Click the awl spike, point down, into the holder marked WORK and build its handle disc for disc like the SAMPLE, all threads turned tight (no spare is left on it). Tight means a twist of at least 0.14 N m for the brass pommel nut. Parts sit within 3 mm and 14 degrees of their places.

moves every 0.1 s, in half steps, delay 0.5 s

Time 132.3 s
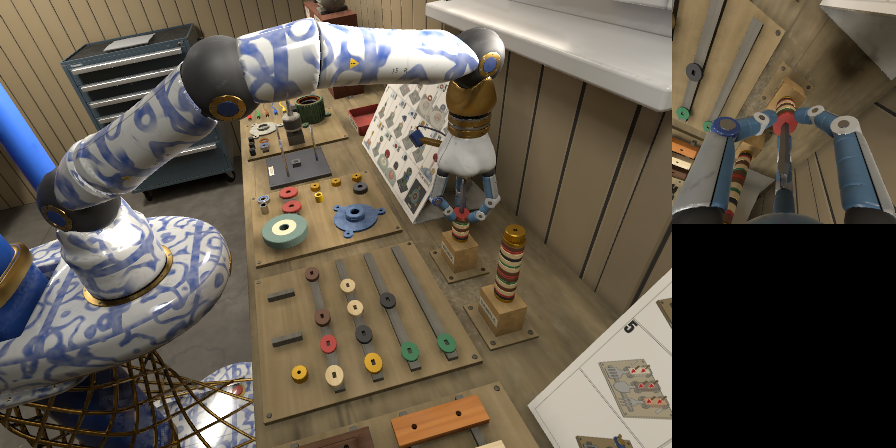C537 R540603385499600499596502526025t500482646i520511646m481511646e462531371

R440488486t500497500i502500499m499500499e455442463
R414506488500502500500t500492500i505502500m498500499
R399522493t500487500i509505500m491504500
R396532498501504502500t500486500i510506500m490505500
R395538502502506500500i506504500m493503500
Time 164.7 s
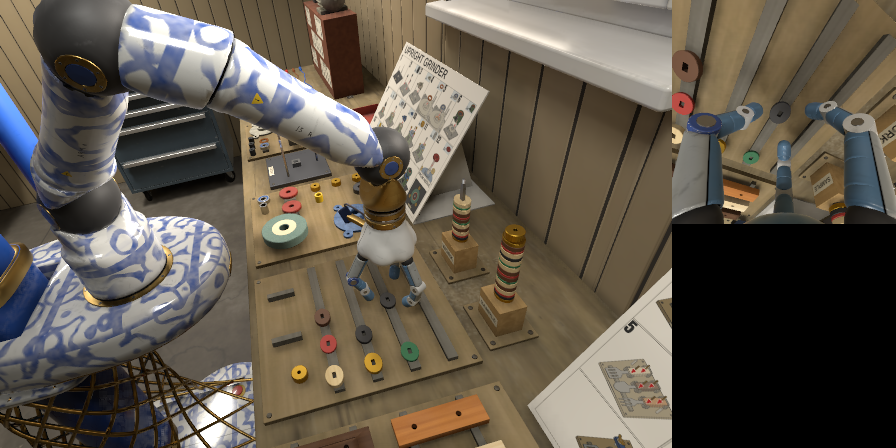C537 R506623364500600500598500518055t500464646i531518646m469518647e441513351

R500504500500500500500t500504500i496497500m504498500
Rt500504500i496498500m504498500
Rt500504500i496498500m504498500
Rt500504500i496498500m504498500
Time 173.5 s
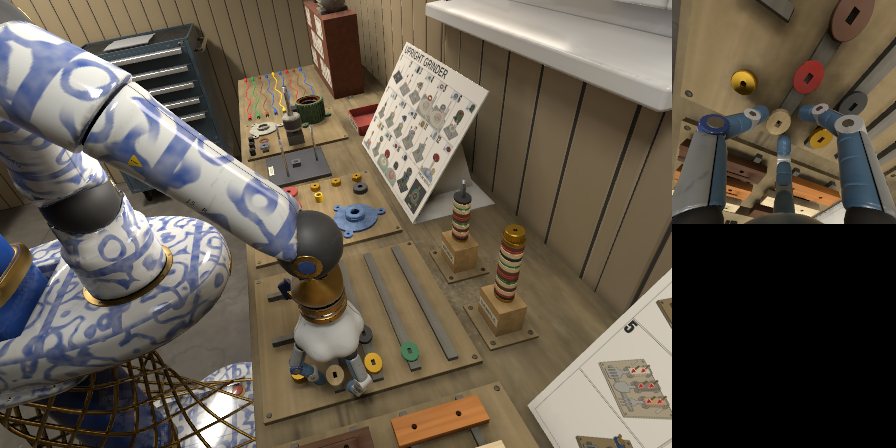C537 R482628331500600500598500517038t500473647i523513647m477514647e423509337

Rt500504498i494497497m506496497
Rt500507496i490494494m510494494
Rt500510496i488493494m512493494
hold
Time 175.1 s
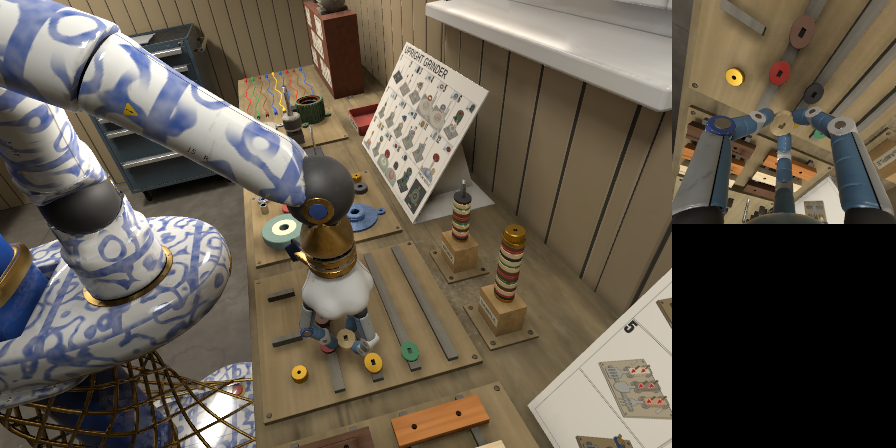C537 R488614338500600500599500517025t500479646i517509646m483510646e421505342

R559450572
R559452572e540518524
R562452570
R564454569500498498500
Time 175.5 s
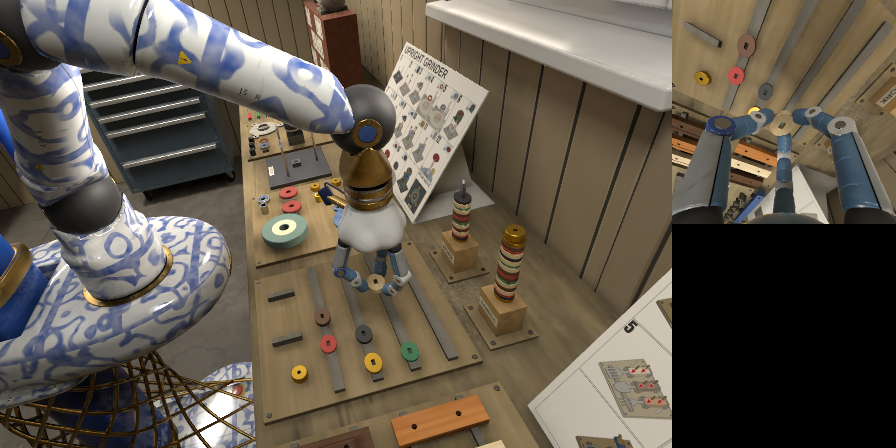C537 R502603353500600500599500517025t500479646i517509646m483510646e428504349

R566458567
R573466556
R581482542
R574496526
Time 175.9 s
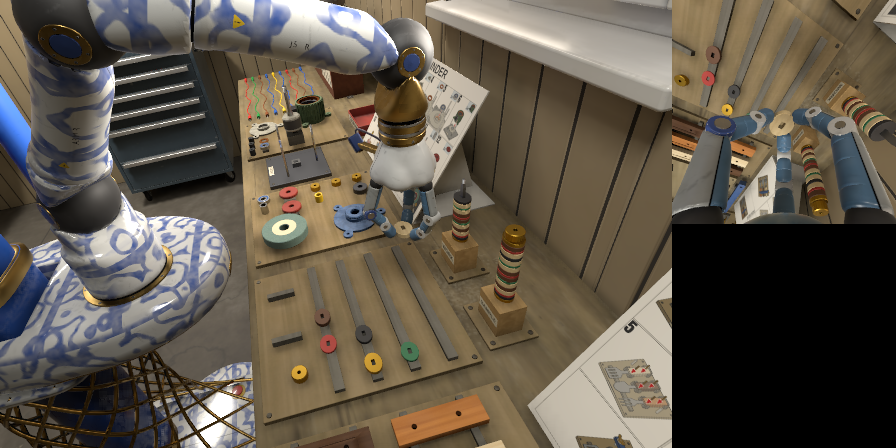C537 R515592369500600500599500517025t500479646i517510646m483510646e436507356

R556504513
R532504505
R515504499
R502502499498500500500
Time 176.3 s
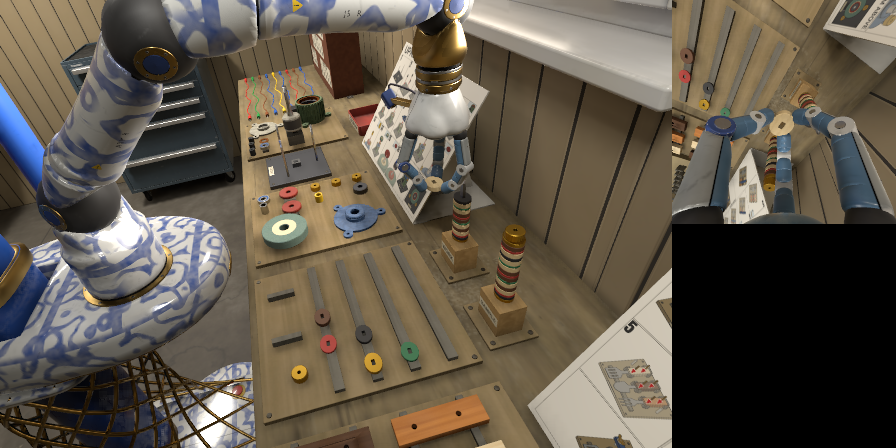C537 R530583383500600501598500518025t500479646i517510646m483510646e449515364

hold
R500498500
hold
hold
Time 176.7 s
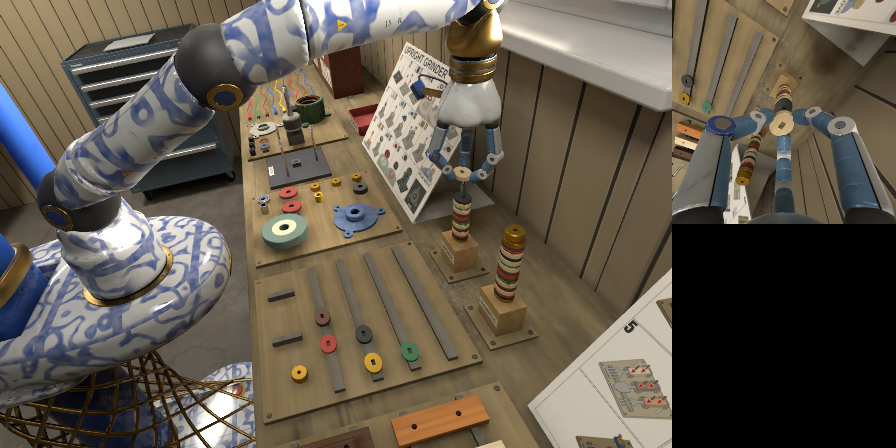C537 R540583386500600501598500518025t500479646i517510646m483510646e460528373

R500504500498496501500
R502508500498494501500
R502510500500496502500
R500508500
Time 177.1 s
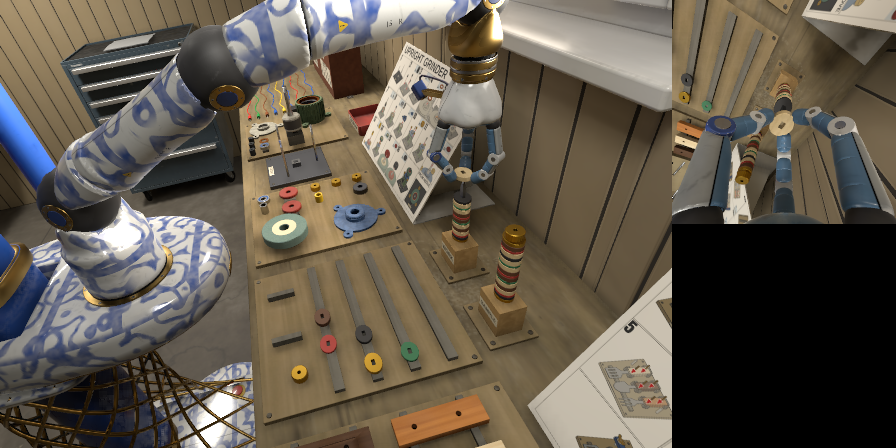C537 R540583386500600500598500518025t500479646i517510646m483510646e461529373

R500508500i491493495
R500506500
hold
hold
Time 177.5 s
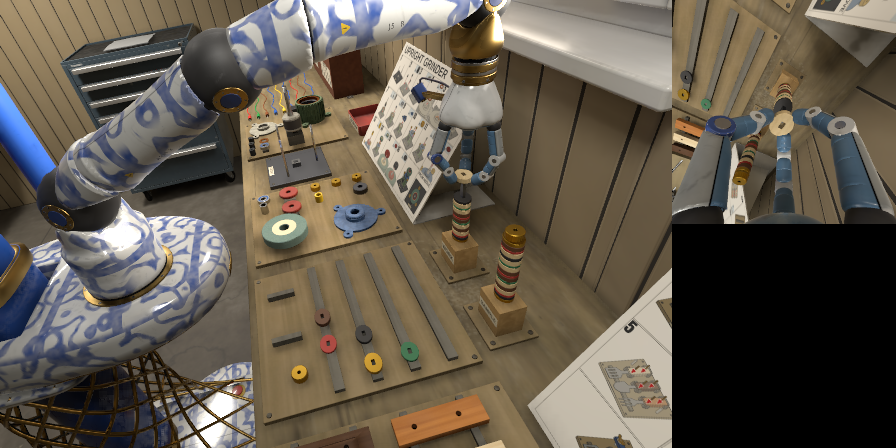C537 R541585386499600499598501521025t500479646i517510646m483510646e461530374

hold
R500512500
R500526500
R500534500
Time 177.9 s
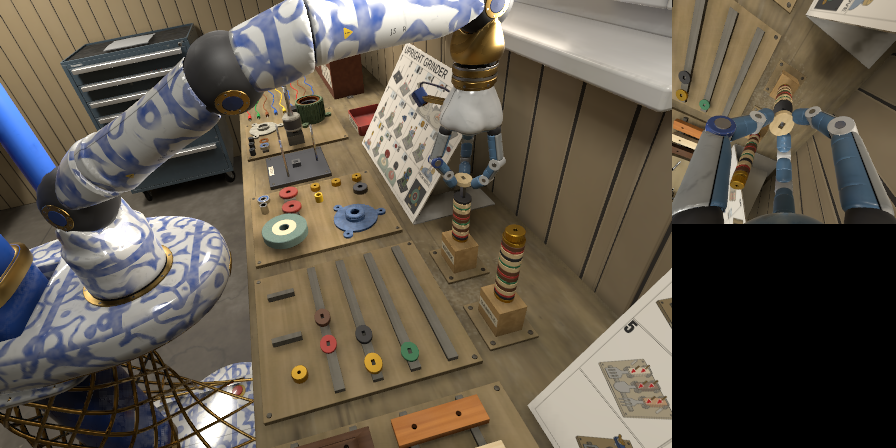C537 R541586386498600499598502521025t500478646i517509646m483510646e462531374

R500534500
R498522500
hold
hold
hold
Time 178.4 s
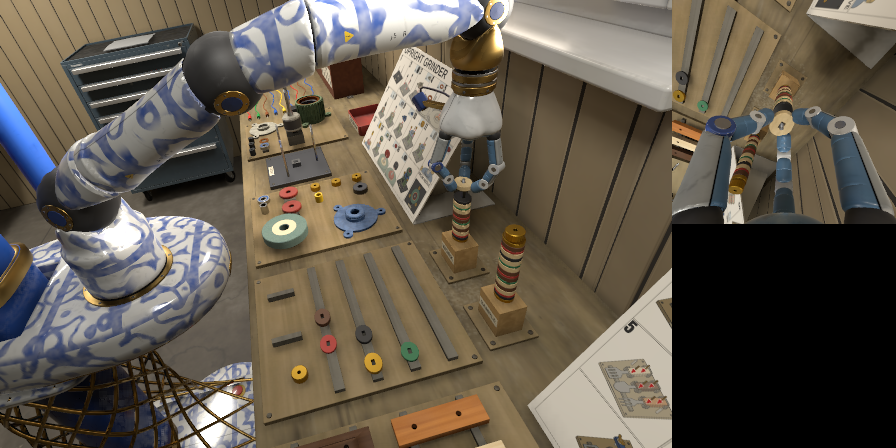C537 R541589386498600499598502521025t500478646i517509646m483510646e462531373

Rt500505498i495497498m505496498
Rt500501500i499500500m501500500
R496490499t500499500i501500500m499500500
R490478498t500498500i502500500m499501500
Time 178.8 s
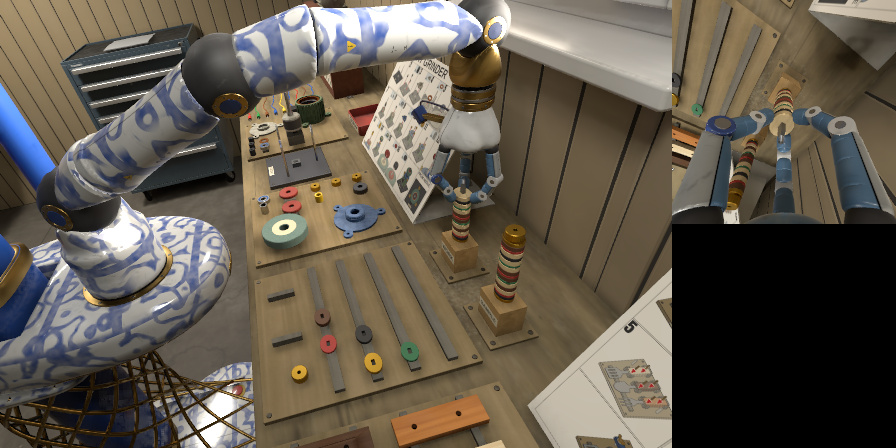C537 R541593386499600499598502521025t500479646i517509646m483510646e462531372

R469478493t500497500i502500500m498500500e473462475
R442488484t500497500i502500499m498500499e452438458
R421508469t500492500i508505499m494502498e436428450
R414526457t500488500i511507500m490505499e430434448
R416538447t500490500e433448453
R421544444502502500500e442460459
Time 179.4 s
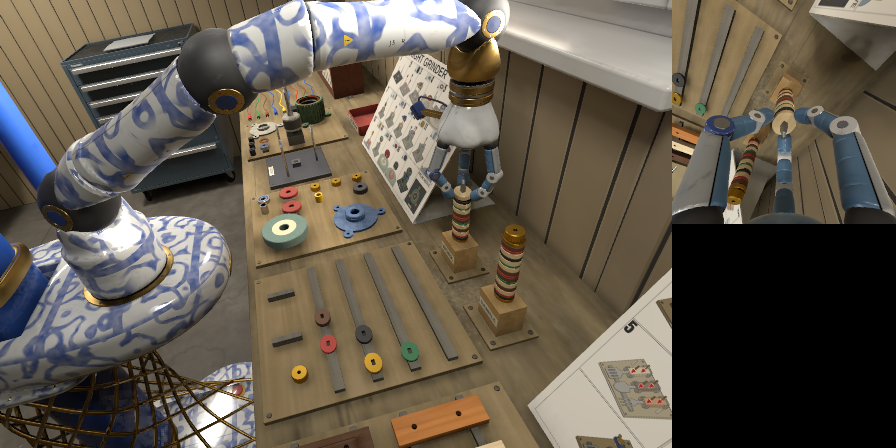C537 R539591385499600499598502521030t500477646i520511647m480513647e461529372

R423548443e447468465
R424548441e450474470
R424550441500502500500e453478472
R424550441
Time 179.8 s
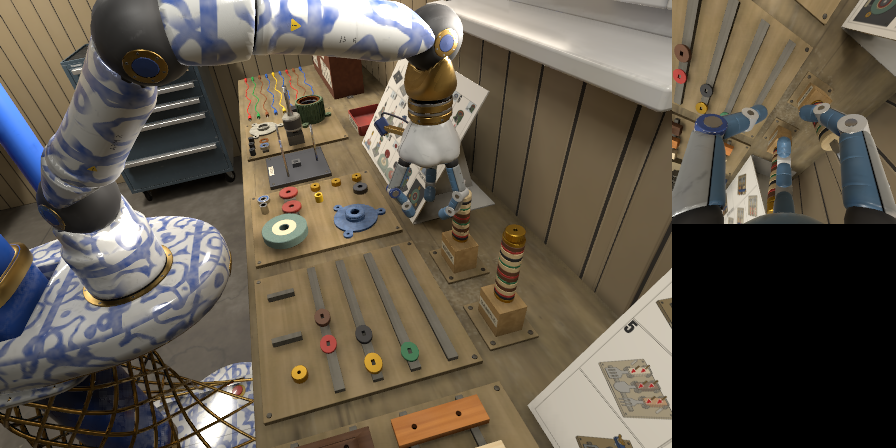C537 R522594378499600498598501521047t500467647i527515646m473516646e448515362

R424548441502502500500
R425548443
R429548446
R434542449500502500500
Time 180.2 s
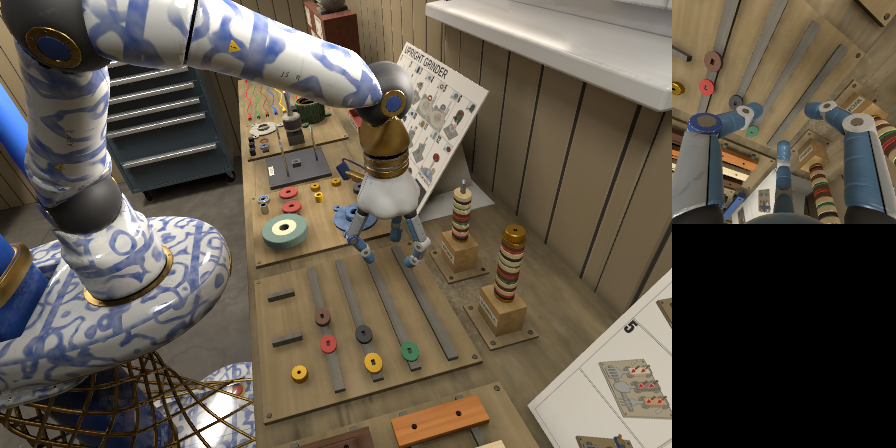C537 R505605365500600499598500520055t500464647i531517646m469518646e435507354

R450532461
R467520476
R484510488
hold
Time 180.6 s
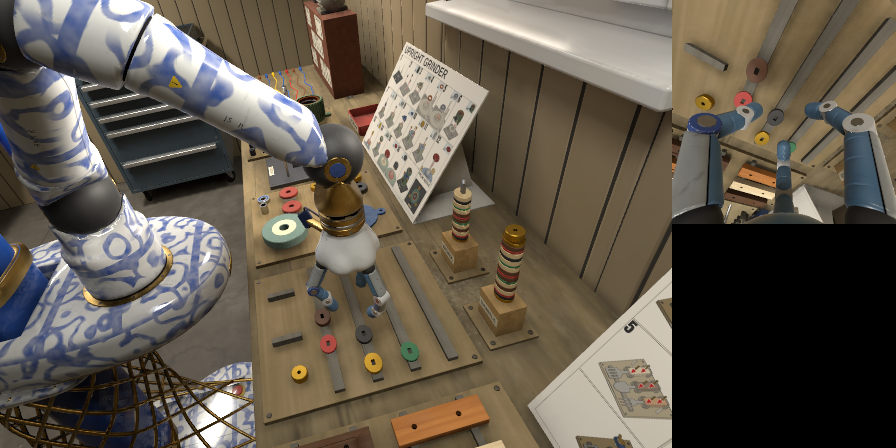C537 R489616353500600500598500519055t500464647i531517646m469518646e426504349

hold
hold
hold
R500510500500502500500t500505500i496498500m504498500
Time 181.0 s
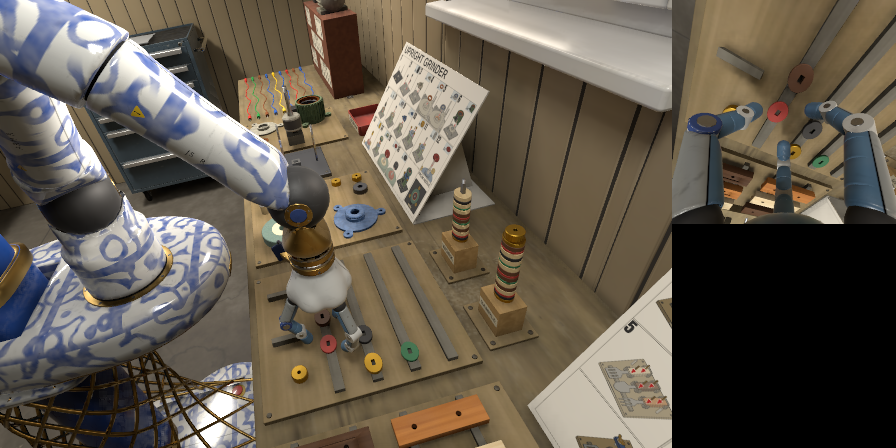C537 R479623345501600500598499518055t500464647i531517646m469518646e421503346

R500522500500506500500
R500524500t500505500i496498500
R500520498500502500500t500505500i496498500m504498500
R500514500t500505500i496498500m504498500
R502508500t500505500i496498500
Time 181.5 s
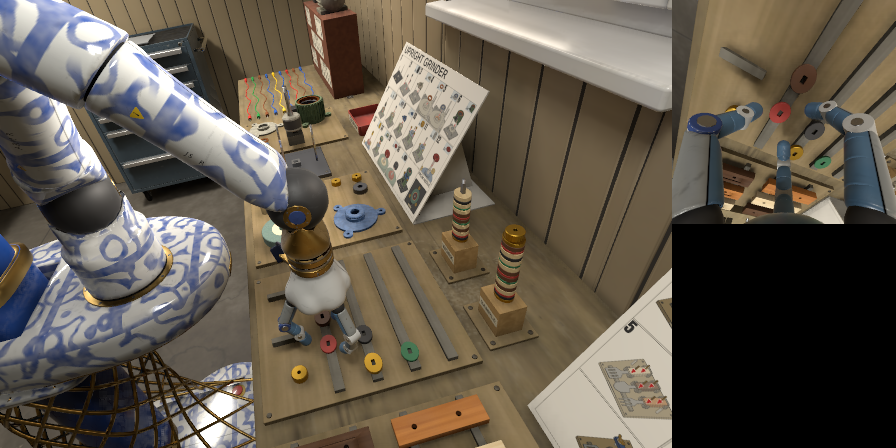C537 R479623345500600500598500518055t500464647i531517646m469518646e421503345

Rt500505500i496498500m504498500
Rt500505500i496498500m504498500
Rt500505500i496498500
Rt500505500i496498500m504498500
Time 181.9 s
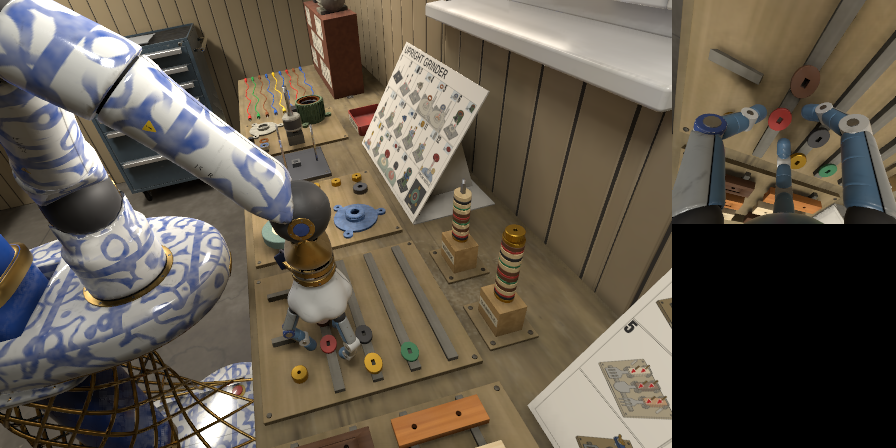C537 R479627345500600500599500515045t500470646i527515646m473515646e424505344

Rt500505500i496497500m504498500
R500498500t500505500i496497500
R500482500t500501499i499499499m501499499
R505462503t500504497i494497497m505497497e481486504
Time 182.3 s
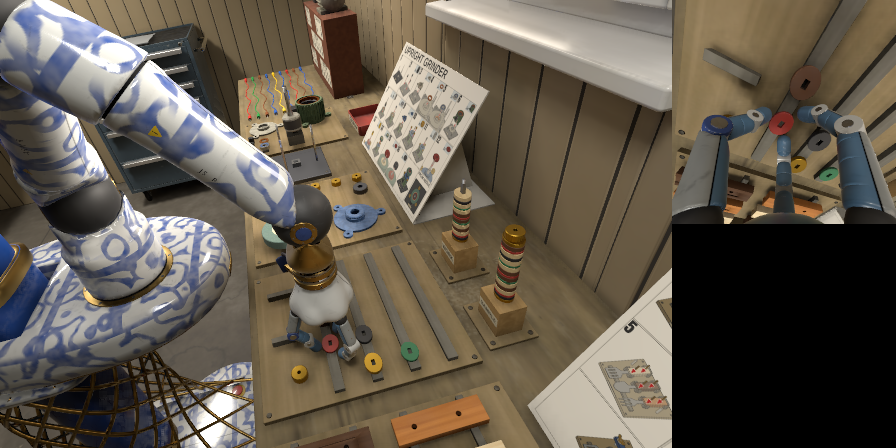C537 R479628345500600500599500515035t500476646i522513646m477513646e425506344

R523442518t500507496i490494495m510494495
R542432532t500509496i489494495m511493495
R559434547m510494496
R571438556
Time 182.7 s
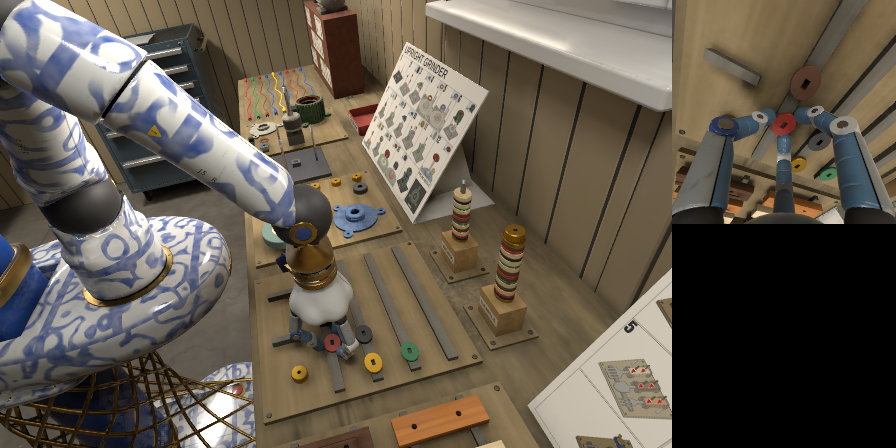C537 R479628345500600500599500515027t500480647i519511647m480512647e425505344

R574444561500498500500
R574444561
R573444558500498500500
R574444559e545524517
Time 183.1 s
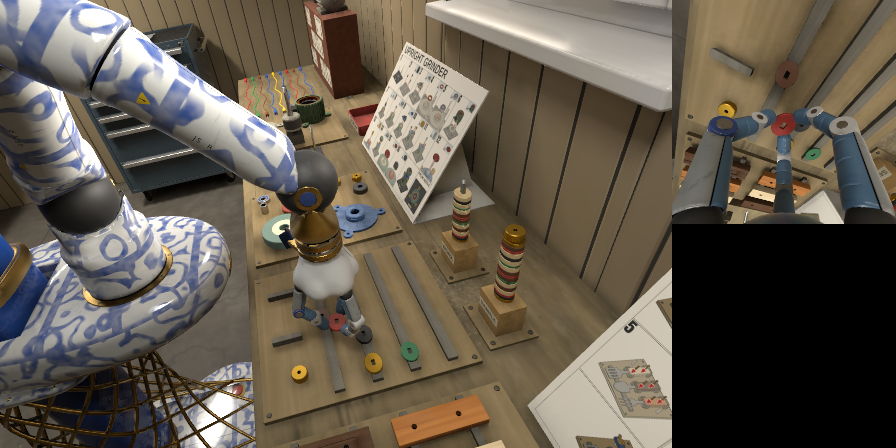C537 R484617349500600500599500515025t500481646i518511646m481511646e422502347

R574444559
R574444559500498500500
R578446560
R581452556
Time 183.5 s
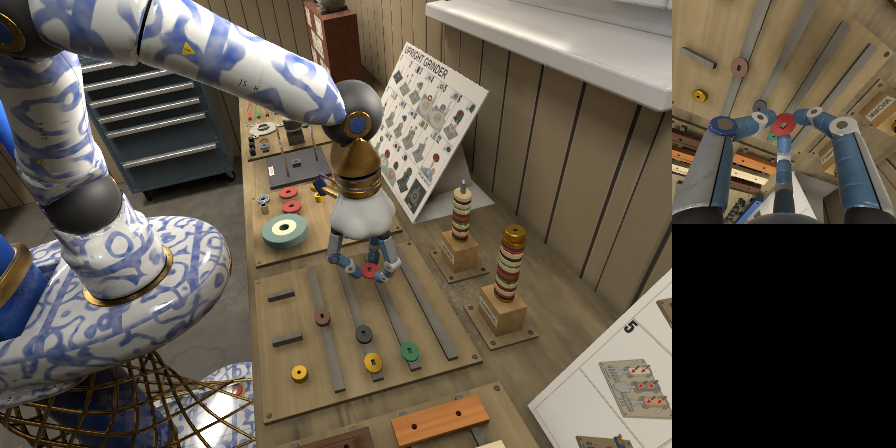C537 R500604361500600500599500516025t500481646i518511646m481511646e428503353

R586468545500498498500
R587486531
R572500519
R549506512
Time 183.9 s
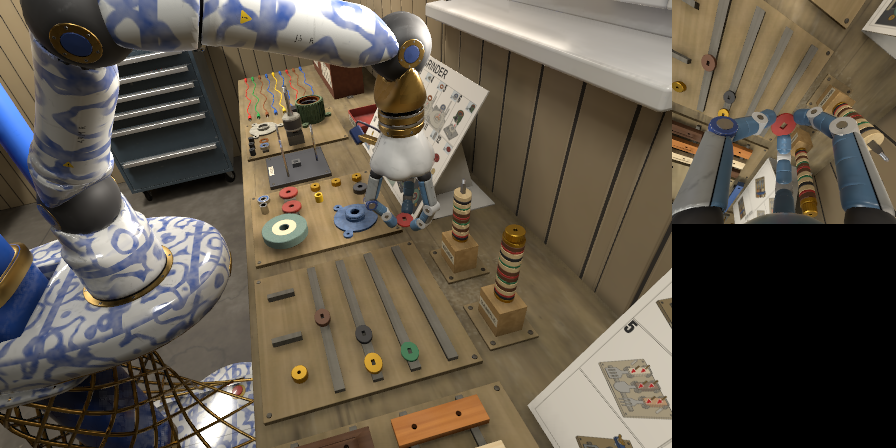C537 R516591374500600500599500517025t500481646i518511646m481511646e439508358

R524504504i491493495
hold
hold
hold
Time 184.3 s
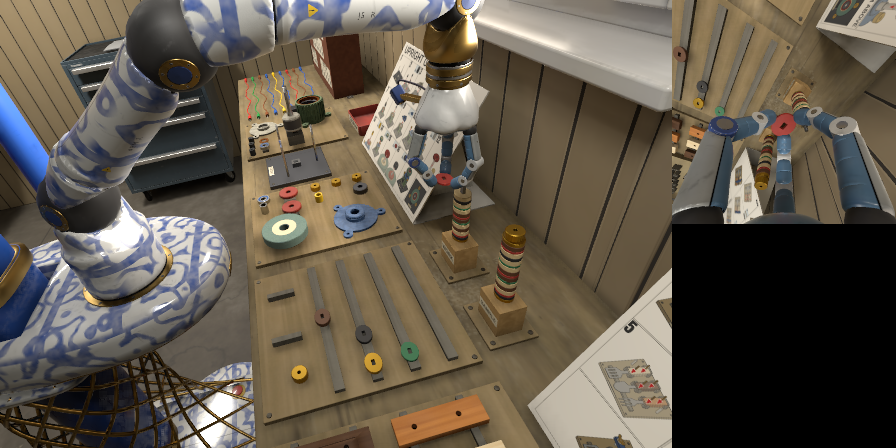C537 R534583384499600500598501518025t500481646i518511646m481511646e455521368

R498504500500488498500
R496508499500478498500
R496508499500484500500
R498508500
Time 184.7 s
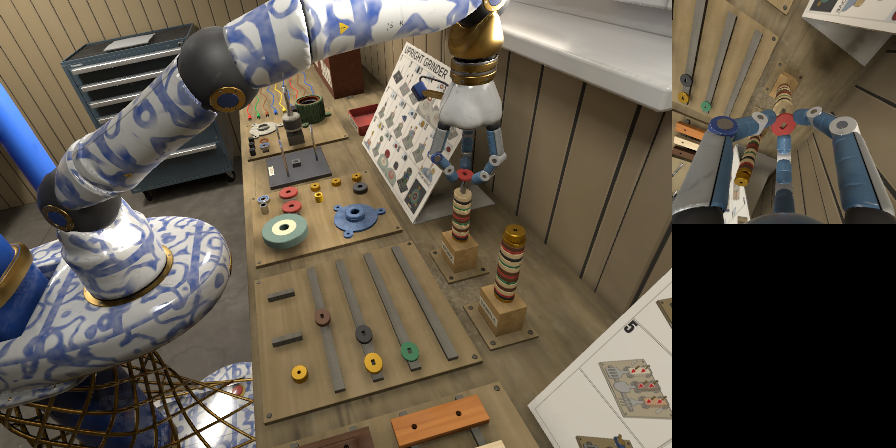C537 R540584386500600500598500518025t500481646i518511646m481511646e461529373

R500508500
R500506500
hold
hold
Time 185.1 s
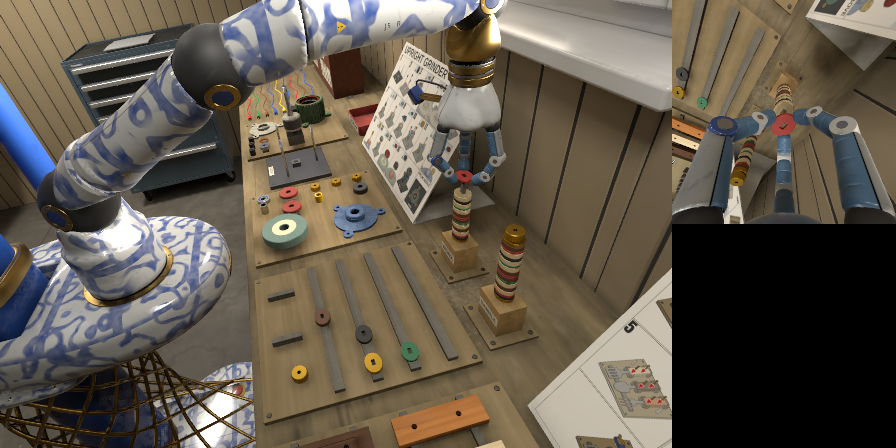C537 R540585386501600500596499526025t500481646i518510646m481511646e460528372

R500500500
hold
R500502500
R500510500i491494496m509493496
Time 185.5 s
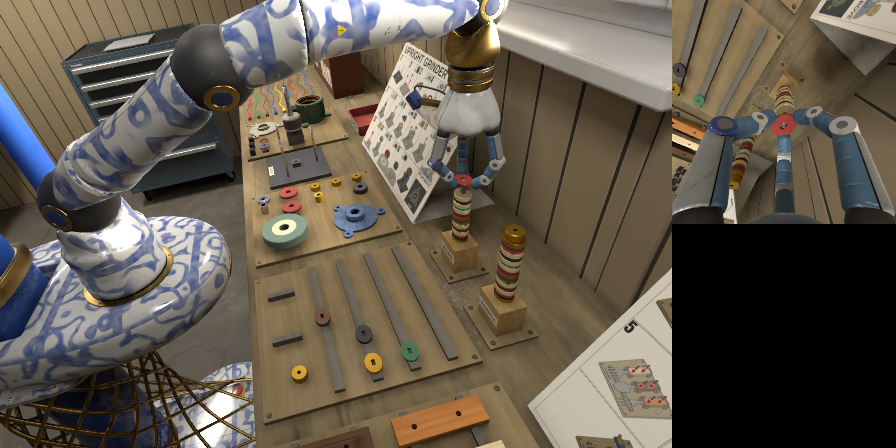C537 R540586386500600500596500528025t500481646i518510646m481511646e460528371

R500518500
R498524500
R498524500
R500514500
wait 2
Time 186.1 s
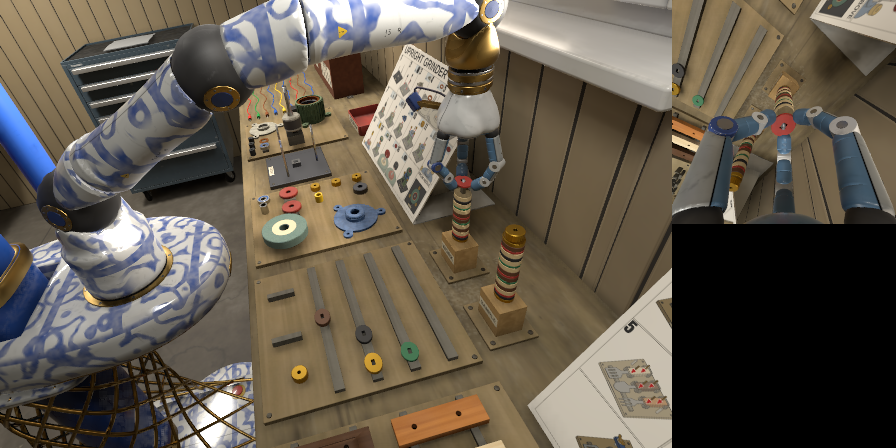C537 R540588386500600500596500528025t500481646i518510646m481511646e460528371

R500502500t500504499i496497498m505497498
Rt500501500i499500500m501500500
R496490499t500499500i501500500m499500500
R490478498t500498500i501501500m498501500
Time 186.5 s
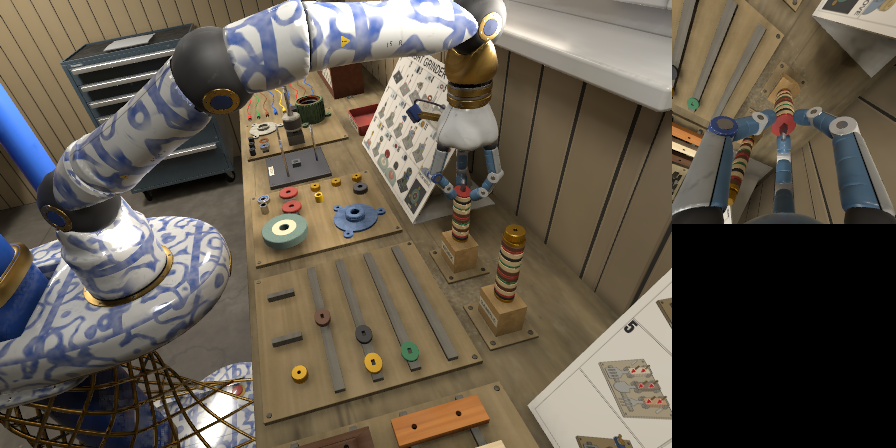C537 R540592386500600500596500528025t500481646i517511646m480511646e460529370

R471480491t500497500i502500500e475468476
R448490484t500497500i502501500m498501500
R428506475t500490500i508504500m494503499
R417522468500502500500t500487500i511506500m490506500
R414536463502504500500t500488500m493504500
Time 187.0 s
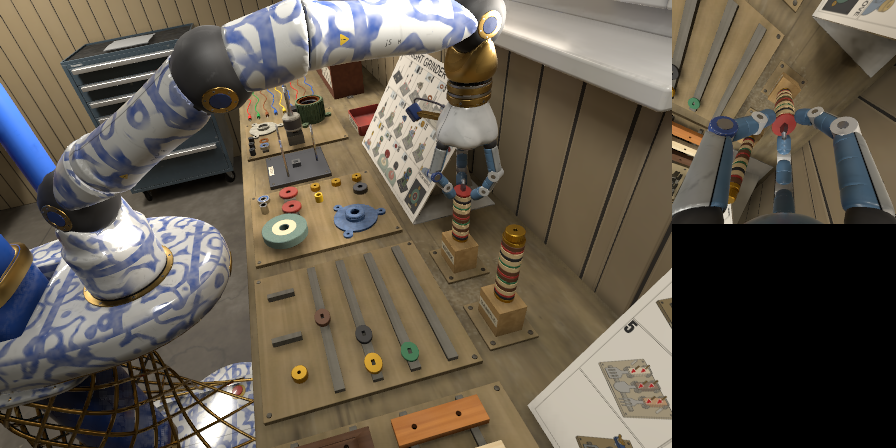C537 R540591386500600500596499528028t500480646i519512646m479512647e460528370

R417546462501506502500
R419552462501506502500m499501500e449470472
R419552462500506502500e453474474
R419552462500504502500
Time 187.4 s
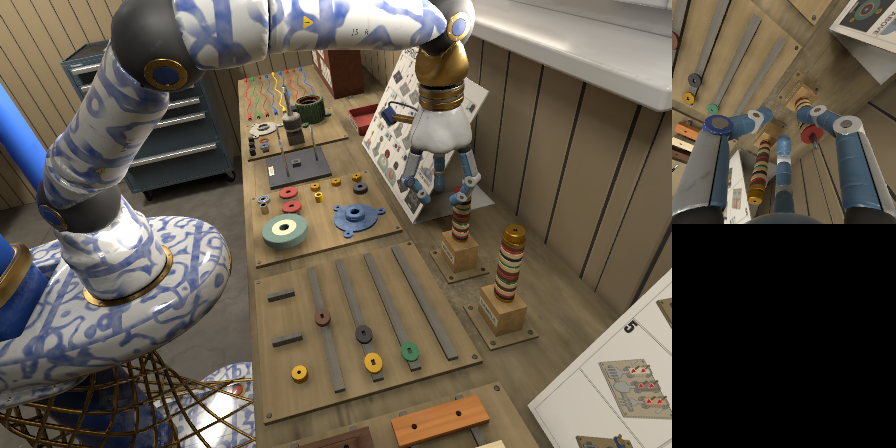C537 R527591381501600500596499528039t500474646i523514646m475514646e451518363

R420552463500504502500
R419552460501506502500
R419550460
R424548466500504502500
